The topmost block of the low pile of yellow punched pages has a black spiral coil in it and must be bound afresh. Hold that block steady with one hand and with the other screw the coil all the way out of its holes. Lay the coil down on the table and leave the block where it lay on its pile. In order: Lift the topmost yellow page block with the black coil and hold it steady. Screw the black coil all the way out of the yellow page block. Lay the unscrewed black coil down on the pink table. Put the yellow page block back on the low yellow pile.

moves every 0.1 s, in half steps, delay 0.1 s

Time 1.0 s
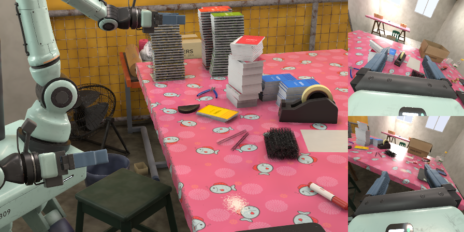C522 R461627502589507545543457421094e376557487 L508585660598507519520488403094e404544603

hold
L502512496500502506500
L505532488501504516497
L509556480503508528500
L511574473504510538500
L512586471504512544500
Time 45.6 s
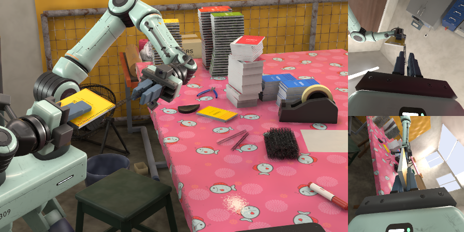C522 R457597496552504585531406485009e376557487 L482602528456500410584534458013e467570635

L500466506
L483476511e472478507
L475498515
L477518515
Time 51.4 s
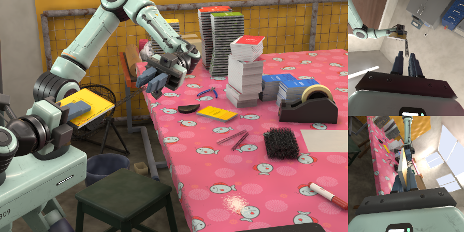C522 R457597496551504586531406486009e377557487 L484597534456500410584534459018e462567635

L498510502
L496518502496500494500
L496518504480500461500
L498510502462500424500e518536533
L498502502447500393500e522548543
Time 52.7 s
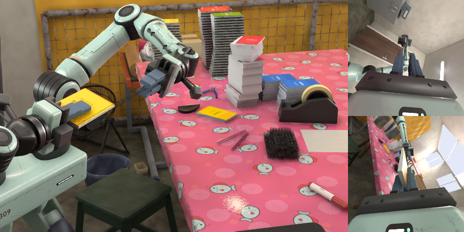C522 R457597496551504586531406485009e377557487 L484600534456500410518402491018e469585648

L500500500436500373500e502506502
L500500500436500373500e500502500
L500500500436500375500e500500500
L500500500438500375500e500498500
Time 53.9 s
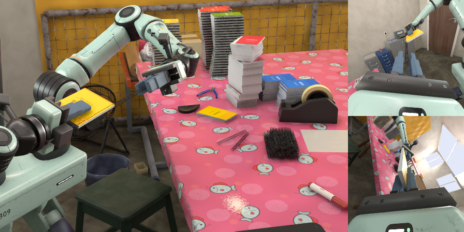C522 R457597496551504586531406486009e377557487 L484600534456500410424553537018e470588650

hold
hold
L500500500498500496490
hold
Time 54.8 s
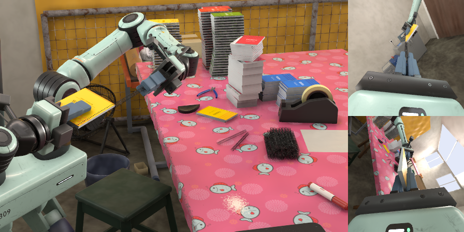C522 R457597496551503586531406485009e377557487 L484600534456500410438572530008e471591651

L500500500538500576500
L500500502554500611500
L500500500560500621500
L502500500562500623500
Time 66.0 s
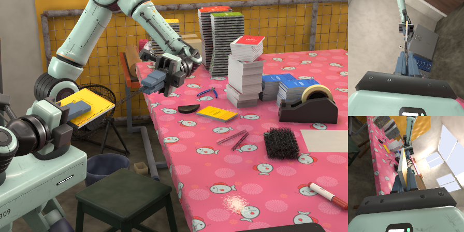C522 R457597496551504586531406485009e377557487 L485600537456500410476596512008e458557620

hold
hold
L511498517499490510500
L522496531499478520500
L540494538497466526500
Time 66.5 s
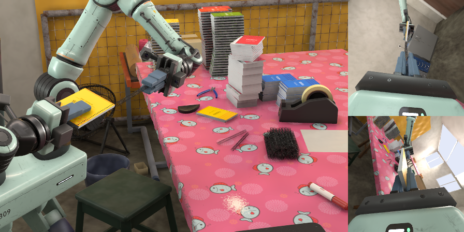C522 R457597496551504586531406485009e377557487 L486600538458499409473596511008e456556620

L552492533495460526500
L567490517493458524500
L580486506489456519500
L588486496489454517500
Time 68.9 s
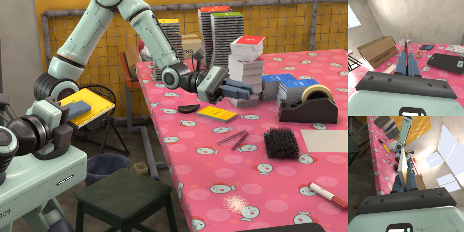C522 R457597496551504586531406485009e377557487 L553617563584508447448540424008e459559623

L508570534490472542500
L502572532490474542500
L497572528490476542500
L489574523488478543500
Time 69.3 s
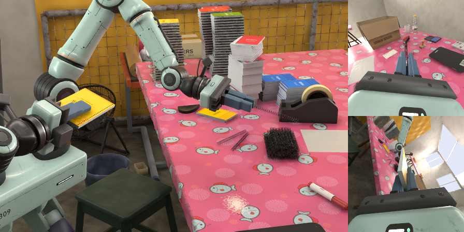C522 R457597496551504586531406486009e377557487 L554627568588523458452526416008e460559623

L483576519486478543500
L481586517486478543500
L483598515488480541500
L492616510490484532500
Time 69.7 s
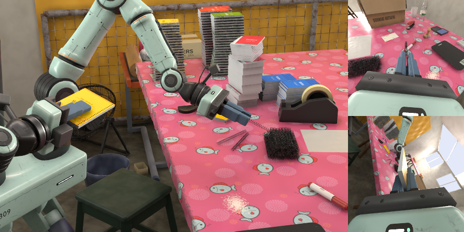C522 R457597496551504586531406485009e377557487 L551640571585541466459508409008e462561623

L498630504493490522500
L496634502497496514500
L490626503501498510500
L484606507503500510500
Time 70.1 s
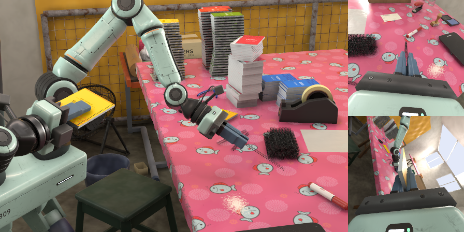C522 R457597496551504586531406486009e377557487 L550663572580551469464500407008e474575628

L482584507505500510500
L484564505505500510500
L490546503503500510500
L494528502
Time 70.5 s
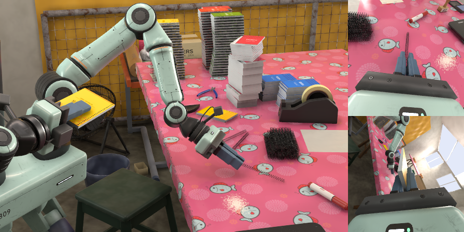C522 R457597496551504586531406486009e377557487 L548674573577556470464500407009e479582630

L496514502502500504523
hold
hold
hold
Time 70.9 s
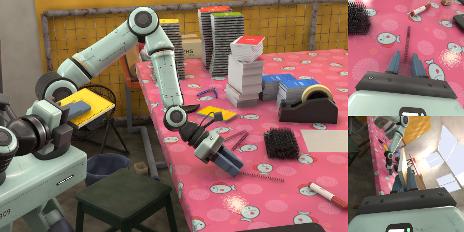C522 R457597496551504586531406485009e377557487 L547676573577557471464500407032e480583630

hold
hold
L496486502
L488472505
L476446507500502498500
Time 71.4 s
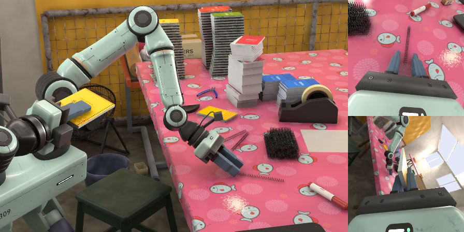C522 R457597496551504586531406485009e377557487 L546674574576557471464500407032e479581629

L464424506504504496500
L456404496511512489500
R502500500 L451394483519520483500
R518504503500504500500 L451396471525526477500
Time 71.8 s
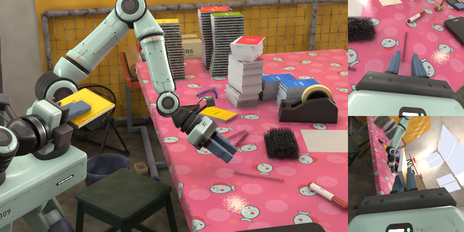C522 R457597496551504586531406485009e377557487 L540661573578555469459506409032e469568626

R540510506500506500500 L456402464529530473500
R573518514500512500500 L460410460531530474500
R603526517500516500500 L464416458531530472500
R625530522500522500500 L464420456531530474500
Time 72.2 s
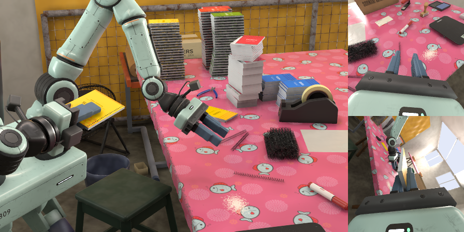C522 R469600498556504583530406484009e381559486 L533644567580548465447531421032e456555618

R637534523500524500500 L464422458529530471500
R641536523500526500500e572528494 L464424458529532473500
R643536523500526500500e578532498 L464426458529532471500
R645536521500526500500 L464432458529530473500
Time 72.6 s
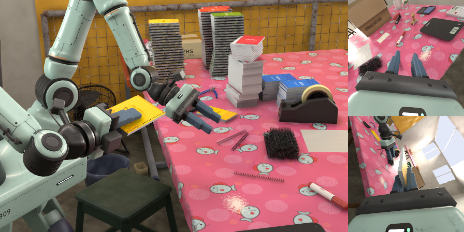C522 R491605502566503575528406479009e392563484 L527632560580542458441551438032e442548609

R643536523500526500500 L462436458529530473500e420476458
R633532521500524498500 L462440458529530473500e426482462
R617530520500522498500 L462444458529530471500
R595524515500518500500 L462448456529530471500
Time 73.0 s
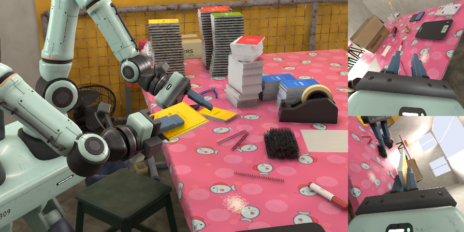C522 R512610506575503566525406476009e404570484 L521622553579538452441569458032e430545603

R571518512500514500500 L462452456529530471500
R544510506 L462456458531532474500
L462460458531532474500
L462462458529532473500e452498490
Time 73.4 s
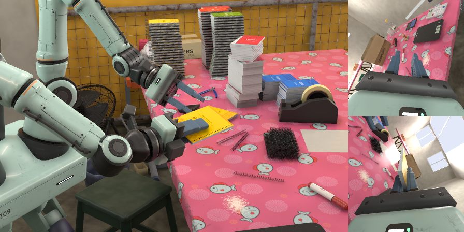C522 R519612507578503562524406475009e410573485 L515616547576535445446581478032e421544601

L462462456529530471500e454500490
L462464452529530471500e456500490
L463464448529530471500e462502496
R500500500 L465466442529530473500e468502494
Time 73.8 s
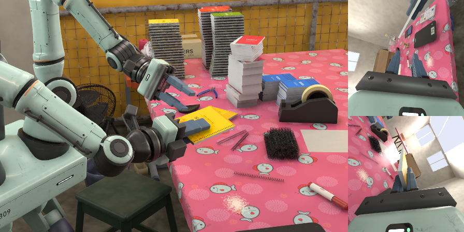C522 R519612507578503562523406475009e410573485 L509610540572533439458591501032e414544599

L470468430529530473500e480502491
L483478409527528475500e502502470
L500488392523524479500e525502449
L519504399515516487500
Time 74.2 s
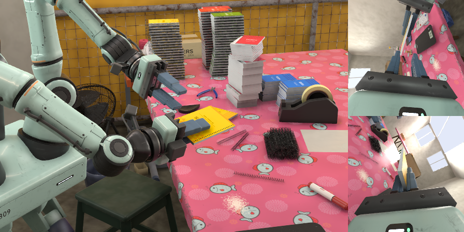C522 R519612507578503562523406475009e410573485 L506606526566534433473594521032e413544596

L532516416
L537520442
L532518462
L521512479500500500500
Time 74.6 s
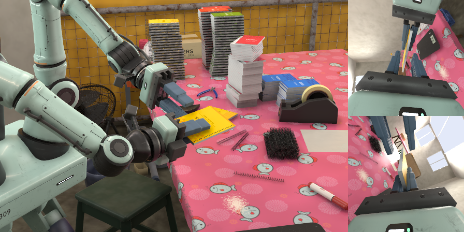C522 R519612507578503562524406475009e410573485 L511608515565534432477594525032e421545587

L510506491
hold
L500500500500500500468
L500500500
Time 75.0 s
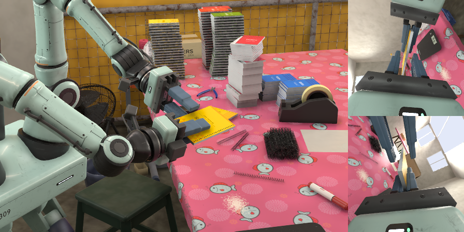C522 R519612507578503562523406475009e410573485 L512609513565534432477594525027e422545585

hold
hold
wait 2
R500500500500500500531
hold
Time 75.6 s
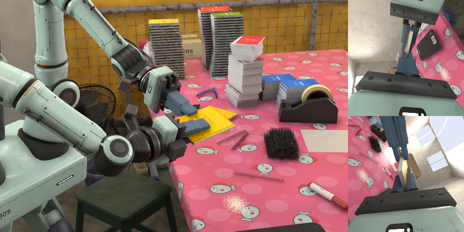C522 R519612507578503562523406475012e410573485 L512609513565534432476594525005e422545585

hold
hold
hold
Le519496525
Le534496544
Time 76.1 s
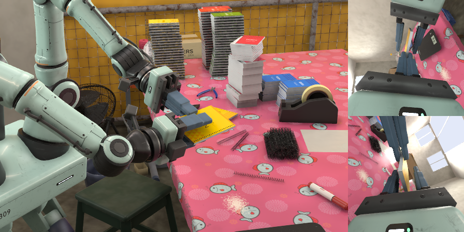C522 R519612507578503562523406475040e410573485 L512609513565534432477594525005e423545586

Le545496556
Le545500554
Le543502550
Le544504548
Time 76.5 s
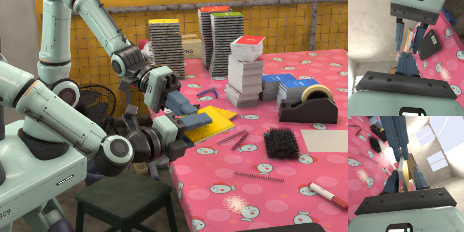C522 R519612507578503562523406475040e410573485 L512609513565534432476594525005e430545595

R494500496 L504500502e542506546
R479500483 L511500511
R458500468 L527498525
R437498449 L546496544496496500500
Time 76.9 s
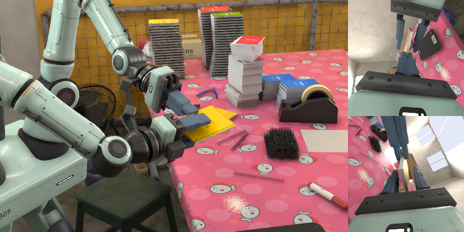C522 R517612505578503562524406475040e408573484 L514609515565534432476594525005e436546601

R423496440 L563490563490490499500
R419496438 L580484584480480499500
R423496442 L589478599474472497500
R435496449 L592478611470464496500
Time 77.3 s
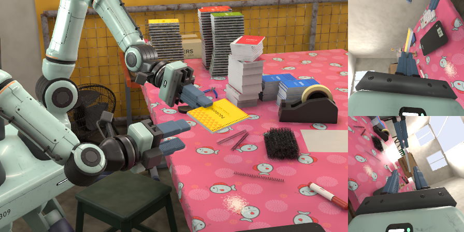C522 R503612494579503562523406475040e400569482 L527606529572527436475596513005e439547607

R448498459 L592482619468460496500e508502506
R469498474 L588488625470458496500e512502505
L583496630474458497500e516504505
L577504634478458497500e519506511
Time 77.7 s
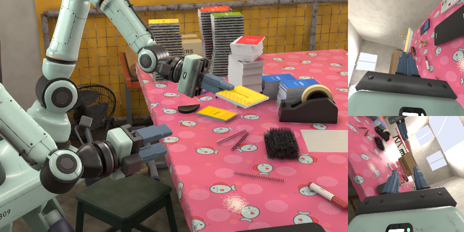C522 R498611490578503562523406475040e396568481 L541605548585517450476597492005e441548608

L569512638482458497500
L561520641484456497500
L553526643486456497500
L547534645490454499500
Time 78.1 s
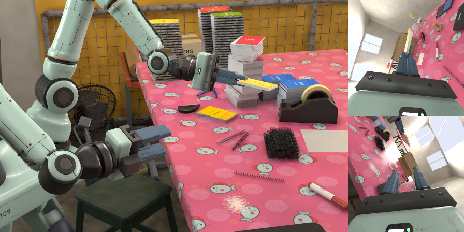C522 R498611490578503562523406475040e396568481 L550607568594512468480596479005e445549611

L541538646492454500500
L531544646494454502500
L521548643496454504500
L513554645498454506500
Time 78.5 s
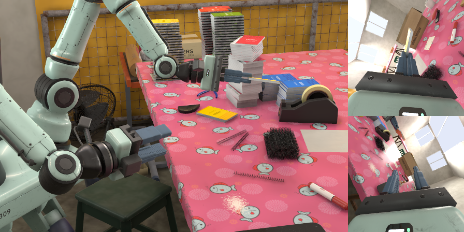C522 R498611490578503562523406475040e396568481 L556615594599512495487595470005e450552615

L505558642500454506500
L499560642502456508500
L489564642504456508500
L481566639505456510500
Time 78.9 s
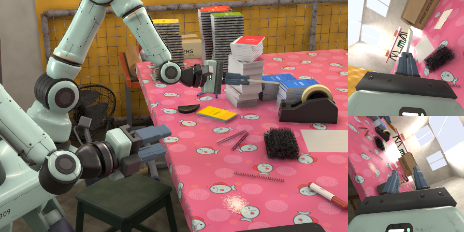C522 R498611490578503562523406475040e396568481 L556623614597516517490594468005e454555619

L471568637505454512500
L463572632507454514500e526528537
L455572630507456516500
L445572627511456519500
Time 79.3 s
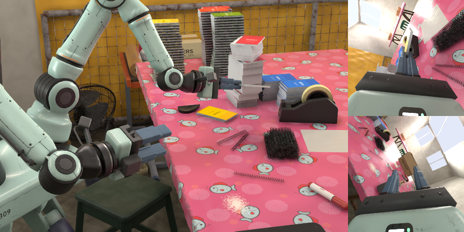C522 R498611490578503562523406475040e396568481 L551635636589522541491595469005e459560625

L438572623511456521500
L430572617513456523500
L426574612513458523500
L426578608513460523500
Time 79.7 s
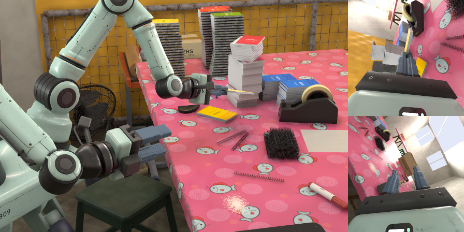C522 R498611490578503562523406475040e396568481 L540646655573528562487595473005e463564630

L437584601511464521500
L460590582509474514500e541570554
L483588561505484510500e541576554
L500578542502492504500
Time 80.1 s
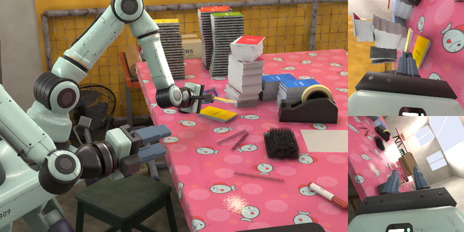C522 R498611490578503562523406475040e396568481 L532662671558531575481595476005e469574637

L507562526
L509544516
L508530508
L506518504
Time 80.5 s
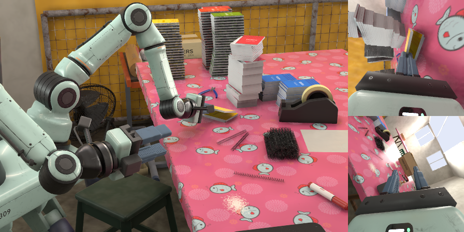C522 R498611490578503562523406475040e396568481 L533669674557531576481595475005e472582642

L502508502
hold
hold
L500500500504500498510
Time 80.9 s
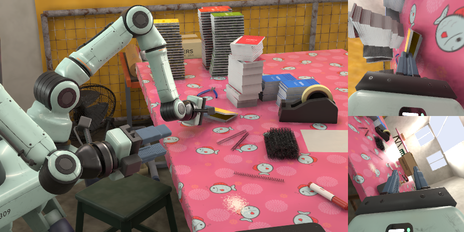C522 R498611490578503562523406475040e396568481 L534670674558531576481595475006e473583642

L500500500506500496523
L500500500508500494500
L502500500508500492514
L502500500508500492500
